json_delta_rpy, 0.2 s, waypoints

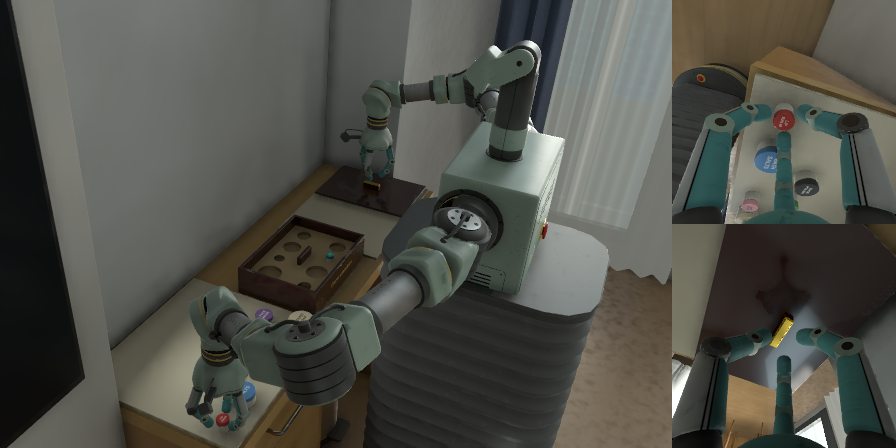R 464 -509 72, 0 0 -100, 0 -100 0, 32, tips 0 -24 147, 21 12 146, -20 12 147. L 356 455 37, 0 -1 -100, 67 74 0, 32, tips 0 24 147, 21 -12 147, -21 -12 147. Base. Camera -150 1165 985, 34 -78 -52, -90 -42 5

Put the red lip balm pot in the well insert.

{"right": {"position": {"x": -0.1, "y": 0.0, "z": 0.0}, "grip": 0.23, "thumb": {"thumb_x": 0.0, "thumb_y": 0.3, "thumb_z": 0.7}, "index": {"index_x": 0.7, "index_y": 0.9, "index_z": 0.2}, "middle": {"middle_x": 0.5, "middle_y": 0.2, "middle_z": -0.6}}, "left": {"position": {"x": 0.0, "y": 0.2, "z": 0.1}, "grip": 0.16, "thumb": {"thumb_x": 0.0, "thumb_y": -5.0, "thumb_z": 0.0}, "index": {"index_x": -5.0, "index_y": 3.0, "index_z": 0.0}, "middle": {"middle_x": 4.4, "middle_y": 2.6, "middle_z": 0.0}}}
